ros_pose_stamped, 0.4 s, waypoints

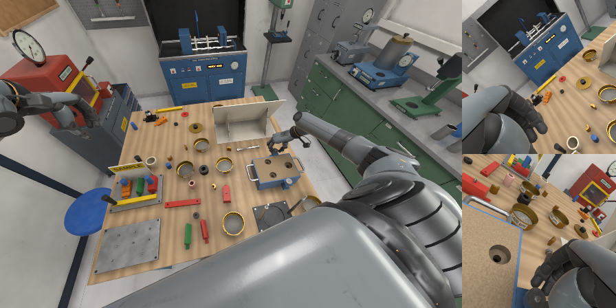R 506 -459 964, 1 1 -100, 56 83 1, 27, tips 17 25 123, 26 69 124, 6 69 124, -13 40 66. L 545 215 1346, 1 0 -100, -97 26 -1, 26, tips 16 -25 124, 25 -68 124, 6 -68 125, -13 -40 67. Base. Head -22 54. Camera 116 -28 1647, 54 -22 -81, -38 -92 0
right_pose: {position: {x: 0.5056, y: -0.4588, z: 0.9639}, orientation: {x: 0.290, y: 0.957, z: 0.005, w: 0.004}}
right_gripper: {position: 0.0271}
right_thumb: {thumb_x: 0.0168, thumb_y: 0.0252, thumb_z: 0.1234}
right_index: {index_x: 0.0255, index_y: 0.0688, index_z: 0.1242}
right_middle: {middle_x: 0.0056, middle_y: 0.0689, middle_z: 0.1242}
right_ring: {ring_x: -0.0131, ring_y: 0.0400, ring_z: 0.0663}
left_pose: {position: {x: 0.5451, y: 0.2155, z: 1.3465}, orientation: {x: -0.610, y: 0.792, z: -0.003, w: 0.003}}
left_gripper: {position: 0.0263}
left_thumb: {thumb_x: 0.0164, thumb_y: -0.0253, thumb_z: 0.1236}
left_index: {index_x: 0.0255, index_y: -0.0682, index_z: 0.1245}
left_middle: {middle_x: 0.0056, middle_y: -0.0680, middle_z: 0.1249}
left_ring: {ring_x: -0.0131, ring_y: -0.0404, ring_z: 0.0665}
base: {forward: 0.0000, left: 0.0000, turn_left: 0.000}
head: {pan: -0.390, tilt: 0.944}

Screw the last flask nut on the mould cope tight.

right_pose: {position: {x: 0.5082, y: -0.4579, z: 0.9649}, orientation: {x: 0.302, y: 0.953, z: 0.007, w: 0.004}}
right_gripper: {position: 0.0227}
right_thumb: {thumb_x: 0.0168, thumb_y: 0.0291, thumb_z: 0.1228}
right_index: {index_x: 0.0254, index_y: 0.0680, index_z: 0.1243}
right_middle: {middle_x: 0.0056, middle_y: 0.0664, middle_z: 0.1232}
right_ring: {ring_x: -0.0133, ring_y: 0.0401, ring_z: 0.0659}
left_pose: {position: {x: 0.5463, y: 0.2159, z: 1.3458}, orientation: {x: -0.610, y: 0.792, z: -0.003, w: 0.003}}
left_gripper: {position: 0.0264}
left_thumb: {thumb_x: 0.0165, thumb_y: -0.0252, thumb_z: 0.1236}
left_index: {index_x: 0.0254, index_y: -0.0683, index_z: 0.1244}
left_middle: {middle_x: 0.0056, middle_y: -0.0681, middle_z: 0.1249}
left_ring: {ring_x: -0.0131, ring_y: -0.0404, ring_z: 0.0666}
